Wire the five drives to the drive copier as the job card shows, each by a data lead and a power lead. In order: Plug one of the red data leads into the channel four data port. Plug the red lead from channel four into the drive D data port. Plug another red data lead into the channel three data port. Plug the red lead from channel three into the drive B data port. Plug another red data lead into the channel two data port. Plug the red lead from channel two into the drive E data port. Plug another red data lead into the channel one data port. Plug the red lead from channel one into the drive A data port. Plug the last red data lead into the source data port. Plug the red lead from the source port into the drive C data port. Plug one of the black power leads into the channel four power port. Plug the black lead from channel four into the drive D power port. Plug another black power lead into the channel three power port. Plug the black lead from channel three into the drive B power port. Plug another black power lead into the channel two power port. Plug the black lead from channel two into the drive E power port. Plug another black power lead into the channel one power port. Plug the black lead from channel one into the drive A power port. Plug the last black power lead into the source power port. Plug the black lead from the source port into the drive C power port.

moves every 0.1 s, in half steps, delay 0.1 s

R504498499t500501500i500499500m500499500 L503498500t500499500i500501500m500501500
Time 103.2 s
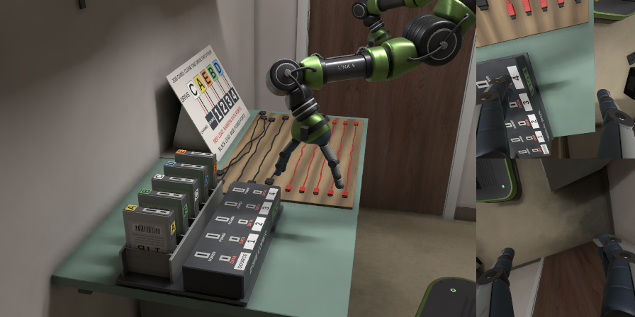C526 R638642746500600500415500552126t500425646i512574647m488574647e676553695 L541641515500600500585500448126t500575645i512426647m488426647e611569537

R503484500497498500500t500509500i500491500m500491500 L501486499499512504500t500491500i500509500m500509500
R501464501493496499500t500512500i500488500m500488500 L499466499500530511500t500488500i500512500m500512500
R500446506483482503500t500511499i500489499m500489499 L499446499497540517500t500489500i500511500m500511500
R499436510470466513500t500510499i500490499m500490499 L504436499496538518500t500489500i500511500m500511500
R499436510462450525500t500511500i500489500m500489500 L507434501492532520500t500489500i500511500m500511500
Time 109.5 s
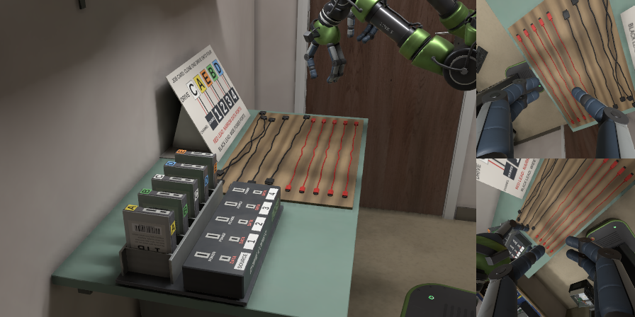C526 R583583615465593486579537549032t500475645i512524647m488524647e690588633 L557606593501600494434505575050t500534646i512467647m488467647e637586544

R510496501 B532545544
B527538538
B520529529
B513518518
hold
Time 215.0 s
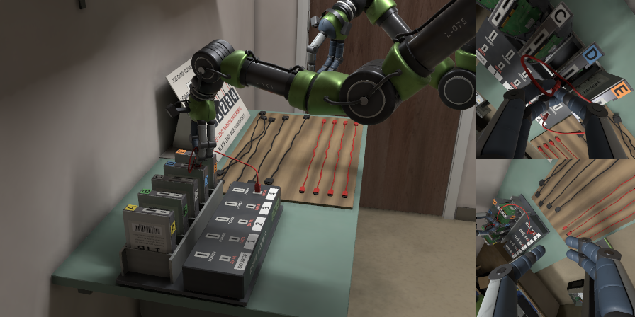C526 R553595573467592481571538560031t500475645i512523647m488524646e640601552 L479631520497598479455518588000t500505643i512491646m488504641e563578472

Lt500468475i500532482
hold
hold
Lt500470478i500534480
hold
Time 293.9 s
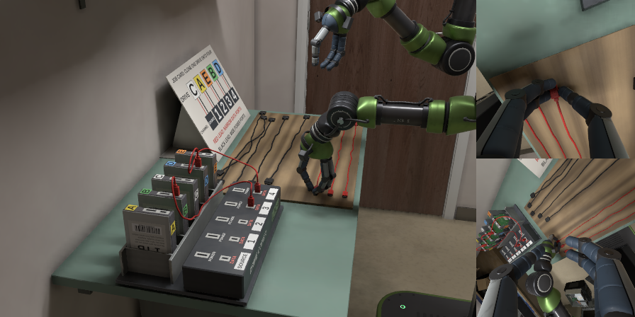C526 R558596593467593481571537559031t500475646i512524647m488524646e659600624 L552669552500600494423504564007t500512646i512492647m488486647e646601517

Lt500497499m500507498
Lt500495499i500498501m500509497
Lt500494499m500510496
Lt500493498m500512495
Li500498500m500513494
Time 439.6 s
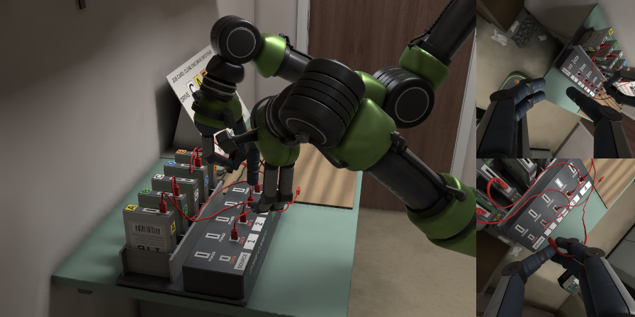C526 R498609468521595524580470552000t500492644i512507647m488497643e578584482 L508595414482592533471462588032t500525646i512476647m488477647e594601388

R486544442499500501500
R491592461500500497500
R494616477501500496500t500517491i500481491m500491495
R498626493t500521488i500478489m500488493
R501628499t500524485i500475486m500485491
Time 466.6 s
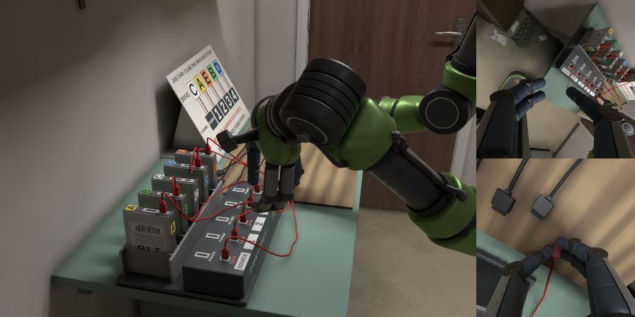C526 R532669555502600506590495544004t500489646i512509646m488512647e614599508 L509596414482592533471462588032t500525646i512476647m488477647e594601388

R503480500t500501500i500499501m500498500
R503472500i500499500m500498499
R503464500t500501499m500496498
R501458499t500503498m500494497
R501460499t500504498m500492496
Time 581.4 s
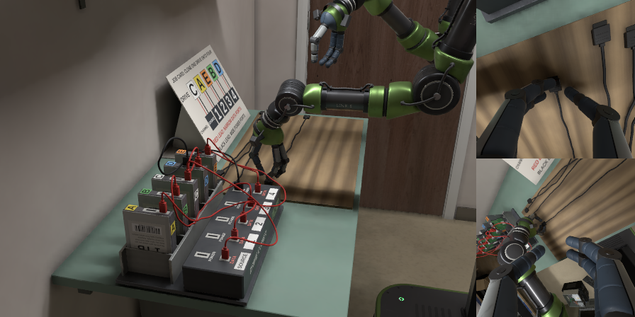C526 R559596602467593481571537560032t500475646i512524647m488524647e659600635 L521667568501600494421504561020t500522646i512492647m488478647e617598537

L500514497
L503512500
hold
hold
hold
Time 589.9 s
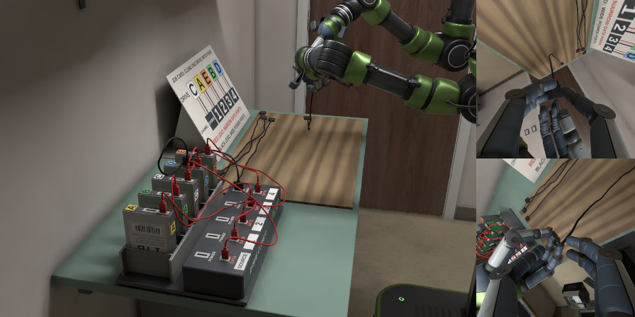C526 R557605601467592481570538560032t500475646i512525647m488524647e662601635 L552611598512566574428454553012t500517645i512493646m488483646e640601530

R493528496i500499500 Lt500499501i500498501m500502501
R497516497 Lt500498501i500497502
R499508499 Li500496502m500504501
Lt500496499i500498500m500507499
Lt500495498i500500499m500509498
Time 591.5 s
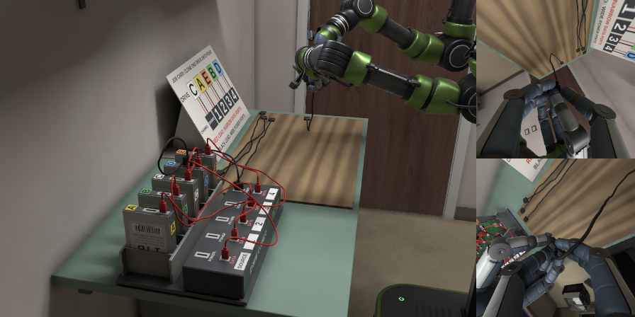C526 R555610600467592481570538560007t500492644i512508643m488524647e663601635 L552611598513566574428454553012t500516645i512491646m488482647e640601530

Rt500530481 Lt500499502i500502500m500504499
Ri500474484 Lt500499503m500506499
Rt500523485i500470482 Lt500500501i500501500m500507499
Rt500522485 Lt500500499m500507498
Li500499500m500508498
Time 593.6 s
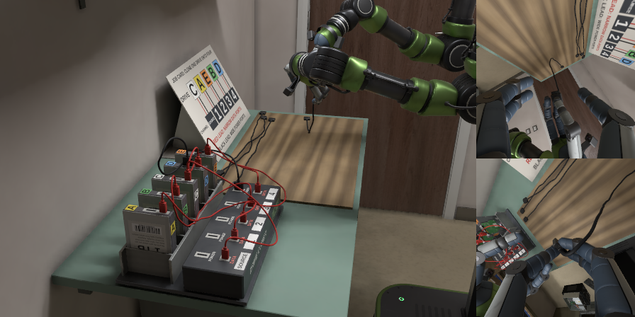C526 R555610600467592481570538560003t500499642i512512643m488525647e663601635 L547612588512566574428454552070t500544646i512458647m488457647e638601530

hold
hold
R467502502508502489500 L502482472487508516500t500492500i500508500m500508500
R431506505515504479500 L502466441474516533500t500488500i500512500m500512500
R398506507522508469500 L502452415462522547500t500488500i500512500m500512500
R388506509526510464500 L500448402457524550500t500488500i500512500m500512500
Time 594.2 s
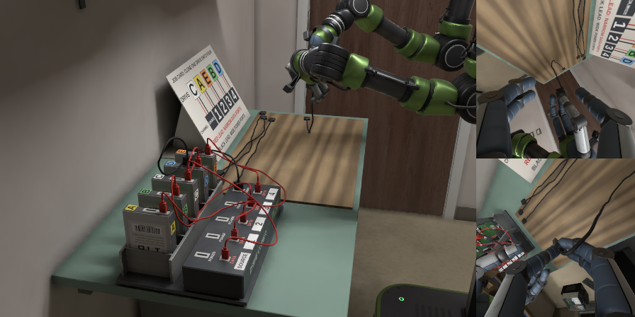C526 R551611601471594484573532561003t500499642i512512643m488525647e657600634 L548610584510570570433452557057t500537646i512464647m488463647e637601530

R387500510529514464500 L503444400454522550500t500494498i500504499m500504499
R393496513531514463500 L504442398453522549500t500481494i500515496m500514496
R403492511529514467500 L509444402453520546500t500497499i500503499m500502499
R417490511528514471500 L507450412457518542500t500485495i500512497m500512497
R444492509520510483500 L506466439468512527500t500506503i500497502m500498502
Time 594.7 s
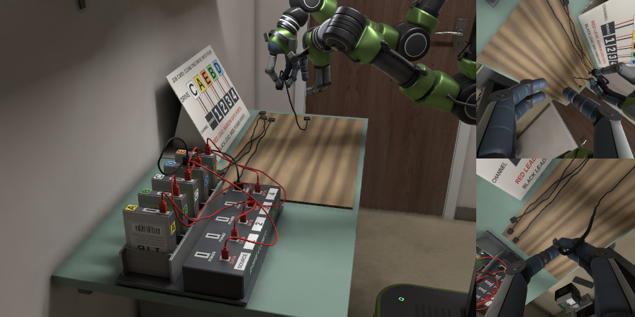C526 R529612603497600504582500557003t500499642i512512643m488525647e624588627 L547600563491589545461455580023t500519643i512479645m488478644e634601529

L504480467
hold
R500496503 Lt500504501
hold
hold
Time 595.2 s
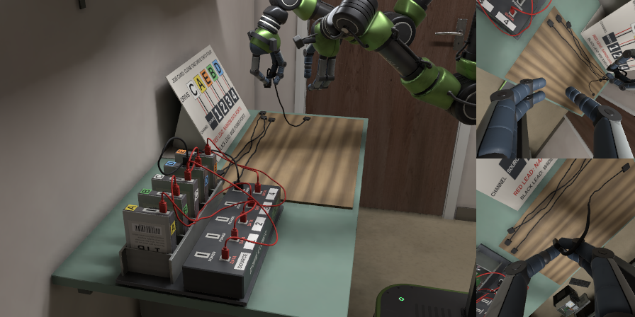C526 R521611604505599513584489553003t500499642i512512643m488525647e614581624 L547596555482593533470463588031t500524645i512477647m488477646e633601529

hold
hold
hold
L504498501 B500502500
B500508500
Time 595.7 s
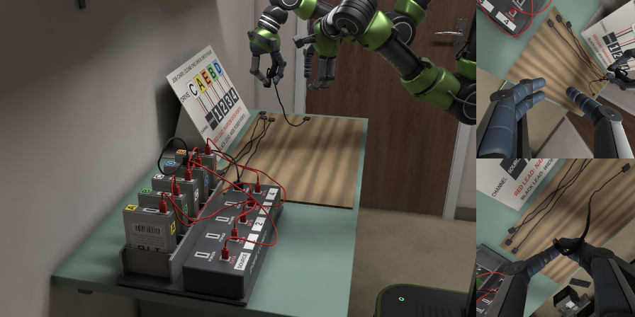C526 R521611604505599513584489553003t500499642i512512643m488525647e614581624 L547596555482593533470463588032t500525645i512477647m488477646e632601529

B500517500
B500526499
B500534499
B500542499
B500549499
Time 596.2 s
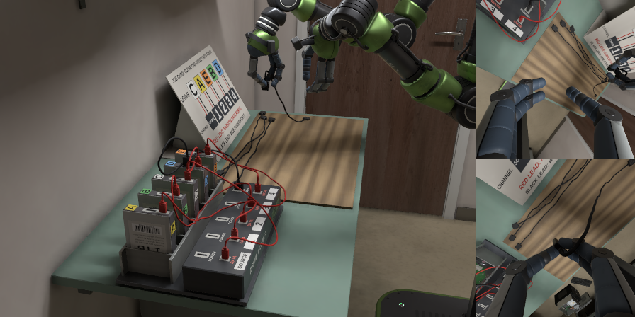C526 R519611596504599512584490553003t500499642i512512643m488525647e611581614 L545595547482593533470463588032t500525645i512477647m488477646e630601519

B500554499
B500558499
B500561499
B500562499
B500561499
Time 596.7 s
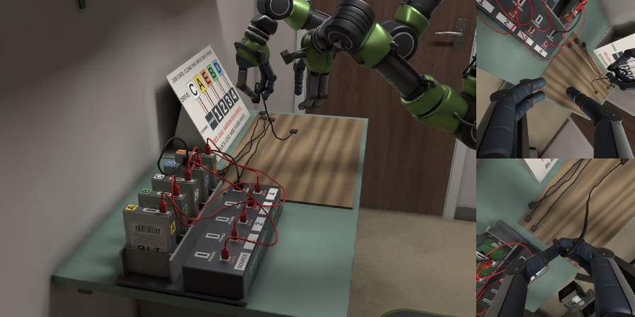C526 R511611567505599512584489553003t500499642i512512643m488525647e604581586 L536596518482593533471463588032t500525645i512477647m488477646e622601491

B500559499
B500557499
B500552499
B500546499
B500539499
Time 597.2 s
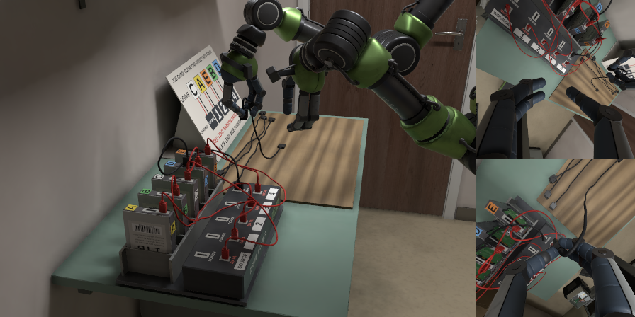C526 R503611537505599513584489553003t500499642i512512643m488525647e596581557 L528596488482593534471463588032t500525645i512477647m488477646e613601461

B500532499
B500523500
B500514500
hold
hold
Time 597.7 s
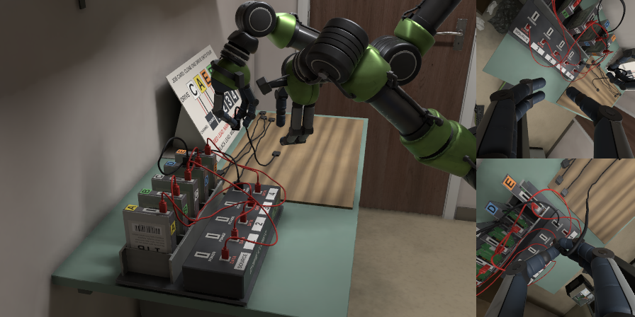C526 R498611523505599513584489552003t500499642i512512643m488525647e592582542 L523596473482593534471462588032t500525645i512477647m488477646e609601446

hold
hold
hold
hold
hold
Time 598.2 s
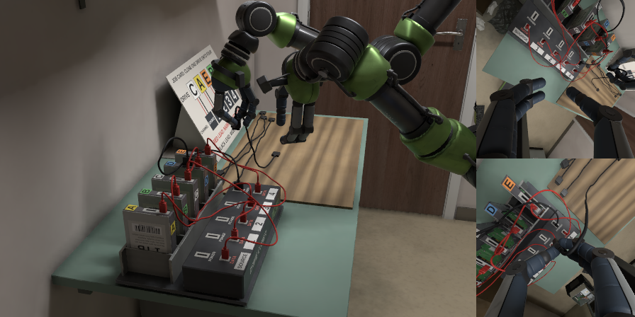C526 R499611524505599512585489552003t500499642i512512643m488525647e591581542 L524596474482593533471463588032t500525645i512477647m488477646e609601447

hold
hold
R510478473496498490500
R513466443494494480500
R503486428493494473500
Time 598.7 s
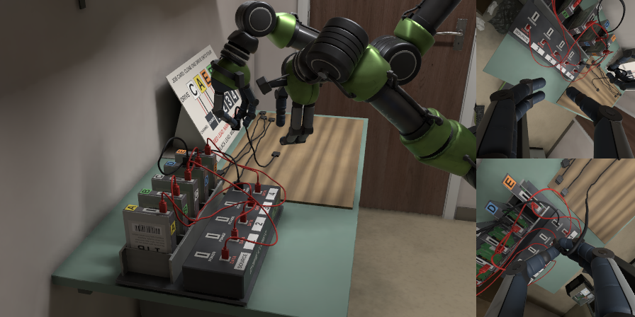C526 R499611523506599512584489553003t500499642i512512643m488525647e591581542 L524596474482593533471463588032t500525645i512477647m488477646e609601447

R488530432494496475500
R475578456496500482500
R471608478
R477626495499504496500
R487634502
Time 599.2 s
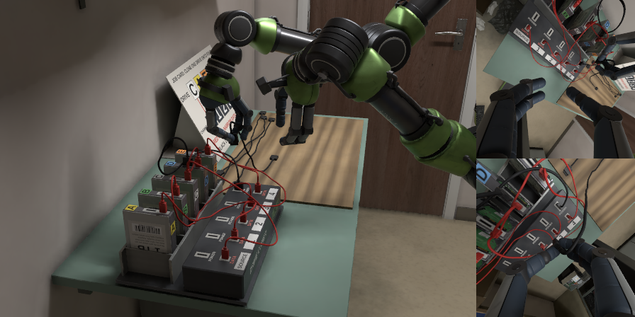C526 R496618511521597509581478555003t500499642i512512643m488525647e582572537 L523596474482593533471463588032t500525645i512477647m488477646e609601447

R496630504
R503622503
R504602501
R503580503
R503550503
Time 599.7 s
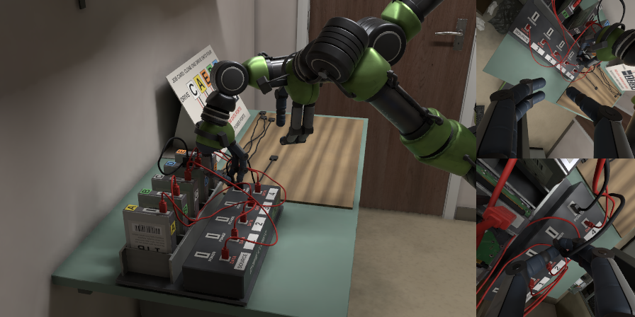C526 R494643511522597508581477554003t500499642i512512643m488525647e579569536 L524596474482593533471463588032t500525645i512477647m488477646e609601447

hold
hold
hold
hold
R503498500499500501500
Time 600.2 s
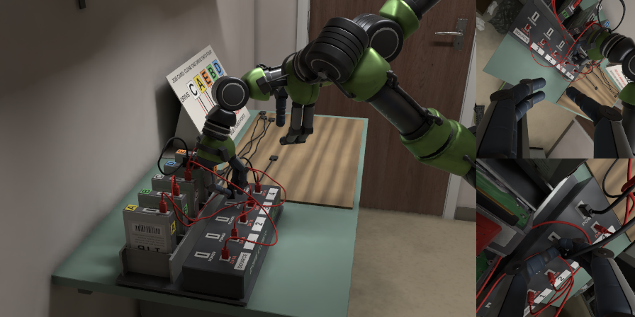C526 R494650511521597508581478554003t500499642i512512643m488525647e578568536 L524596474482593533471463588032t500525645i512477647m488477646e609601447

hold
hold
L503498503
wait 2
R503502503
R503506503
R503510503
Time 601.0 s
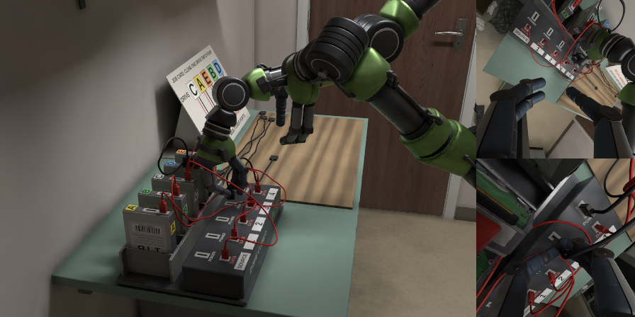C526 R494650511521597508581478554003t500499642i512512643m488525647e578568536 L524596474482593533471463588032t500525645i512477647m488477646e609601447

R503510503
R503510503
R504508501
R504506501
hold
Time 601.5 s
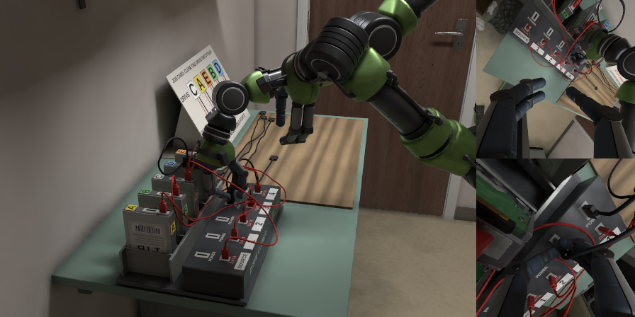C526 R494652511521597508581478554003t500499642i512512643m488525647e577566536 L524596474482593533471463588032t500525645i512477647m488477646e609601447

hold
hold
hold
R504500501
hold
R504502501
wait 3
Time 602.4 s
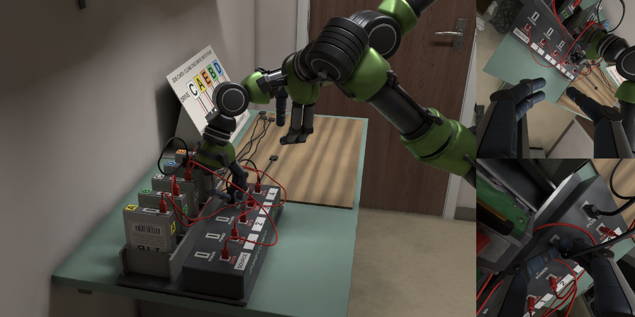C526 R494653511521597508581478554003t500499642i512513643m488525647e576565536 L524596474482593533471463588032t500525645i512477647m488477646e609601447

hold
R504502501
hold
R504502501500498500500
hold
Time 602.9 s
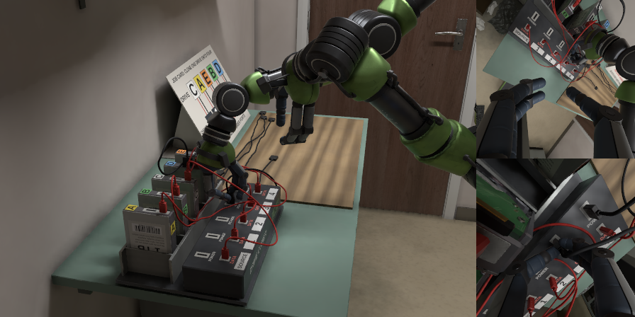C526 R494653511521597508581478554002t500499642i512513643m488525647e576565536 L524596474482593533471463588032t500525645i512477647m488477646e609601447

hold
hold
R503500503
hold
R500500503
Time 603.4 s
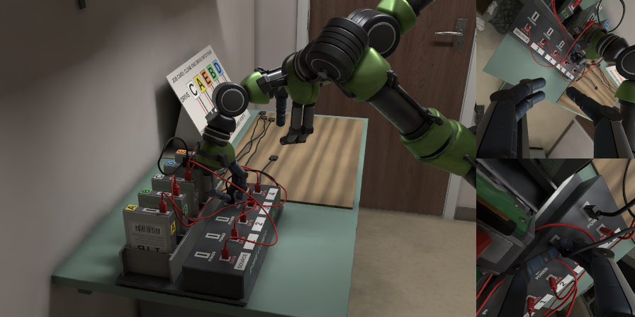C526 R494653511521597508581478554002t500499642i512513643m488525647e576565536 L524596474482593533471463588032t500525645i512477647m488477646e609601447

hold
R500498503
R500498503
R500500503
R500502503
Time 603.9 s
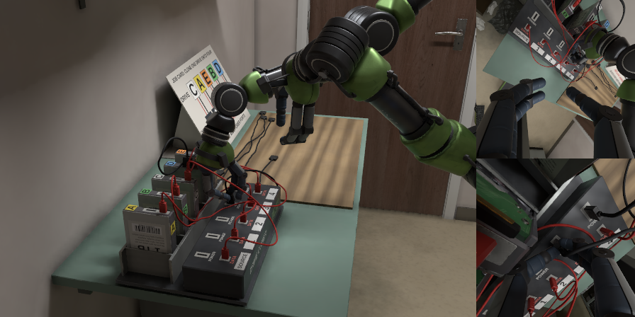C526 R494653511521597508581478555002t500499642i512513643m488525647e575563535 L524596474482593533471463588032t500525645i512477647m488477646e609601447

hold
R503506503500500503500
R504508501503500511500
R510510501506500520500
R514512500507500530500
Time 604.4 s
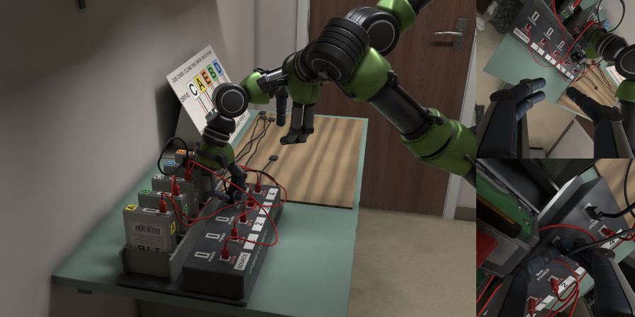C526 R493654511519598509582480554002t500500641i512514643m488525647e575564535 L524596474482593533471463588032t500525645i512477647m488477646e609601447

R518514498509500534500
R517516500506500525500
R513520501
R509524503
R509526503
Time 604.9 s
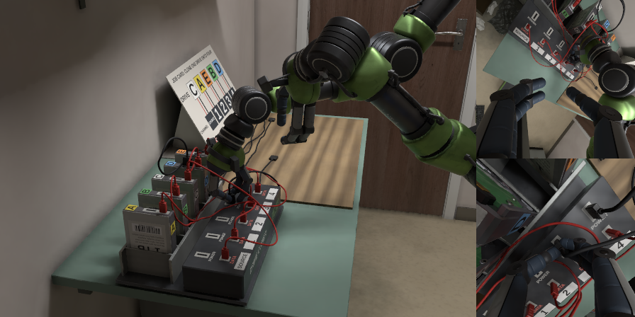C526 R494654510502599514584491554001t500501641i512514643m488525647e589578536 L524595474482593533471463588032t500525645i512477647m488477646e609601447

R509528503499500496500
R510528504497500492500
R509526503496500487500
R510526504496500485500
R511526503497500486500
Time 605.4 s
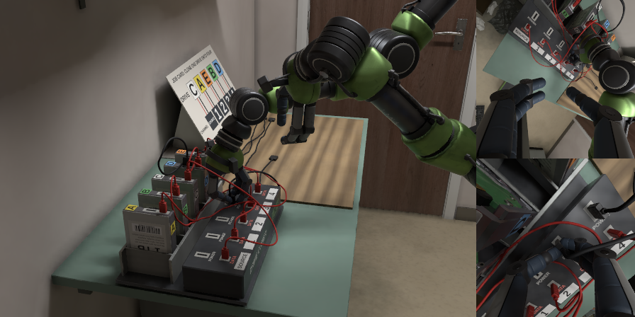C526 R494655510505599513584489554001t500501640i512515643m488524646e587576536 L524595474482593533471463588032t500525645i512477647m488477646e609601447

hold
R513524504497500494500
hold
hold
hold
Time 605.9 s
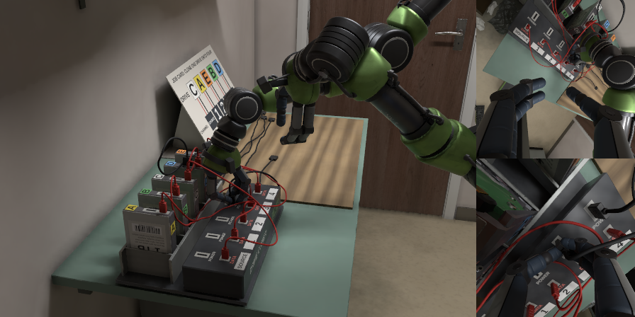C526 R494655510510599512583486554001t500502639i512515643m488524646e583573535 L524596474482593533471463588032t500525645i512477647m488477646e609601447

hold
hold
L499500501
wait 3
R513514504
R513506504
R513498504
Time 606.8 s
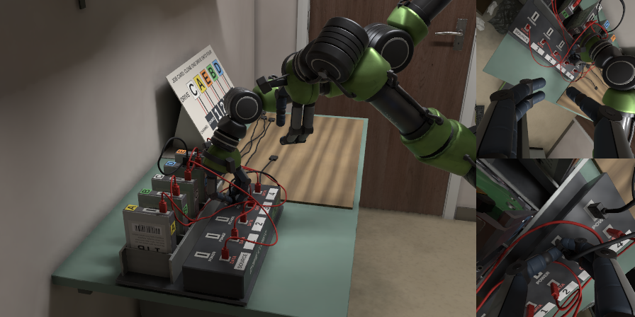C526 R494655510510599512583486554001t500502639i512515643m488524647e583573536 L524596474482593533471463588032t500525645i512477647m488477646e609601447

R511492503
R511490503
hold
Rt500520486
hold
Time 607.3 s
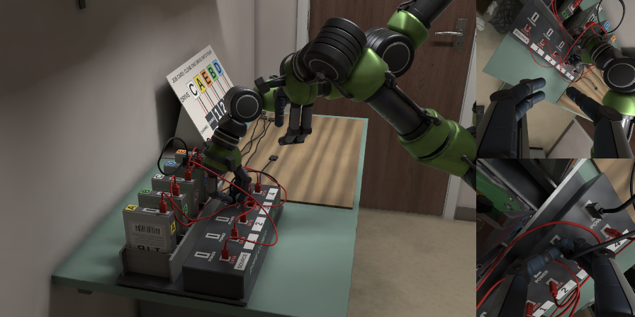C526 R495655510510599511583485554002t500500641i512514644m488524647e586575536 L523596474482593533471463588032t500525645i512477647m488477646e609601447

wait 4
L507498501
L509498503
hold
hold
hold
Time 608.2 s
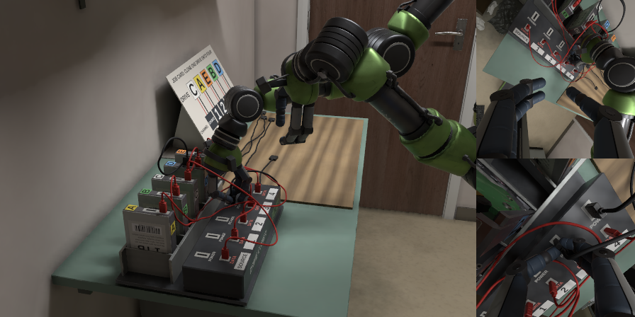C526 R495655510510599511583486554002t500500641i512514644m488524647e586576536 L524596474482593533471463588032t500525645i512477647m488477646e609601447

R507496501t500506495i500486495m500494500
R507498501t500467505i500515503m500502500
Rt500455503i500525503m500510500
Rt500456502i500529502
Rt500475500i500513500
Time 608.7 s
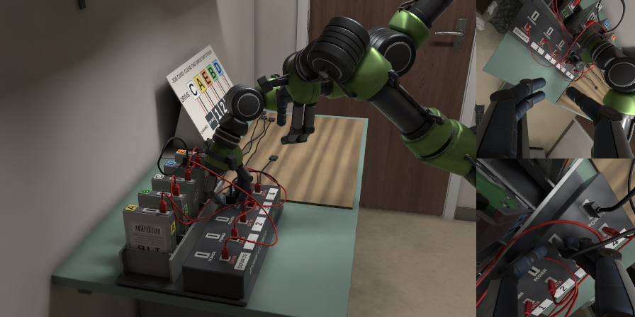C526 R496654510510599511583486554049t500465644i512534647m488530647e586575536 L524595474482593533471463588032t500525645i512477647m488477646e609601447

R500504503t500486500i500500499
R500494503t500493501i500495500m500502500
R503482503t500496501
R504472504t500500501
R504456501t500506501
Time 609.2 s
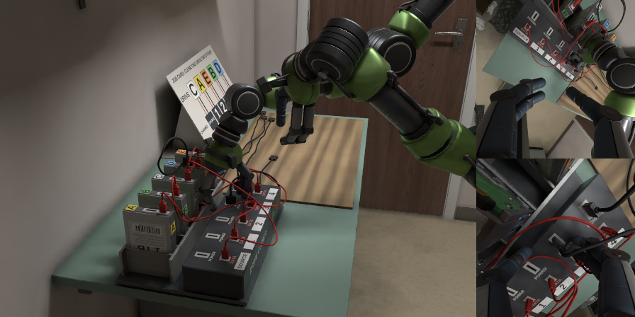C526 R495653510510599511583485554062t500454645i512534647m488533647e586576536 L524596474482593533471463588032t500525645i512477647m488477646e609601447

R504428501t500510501
R504400501t500509500
R504376501t500506500
R503362503
R506356508500502500500
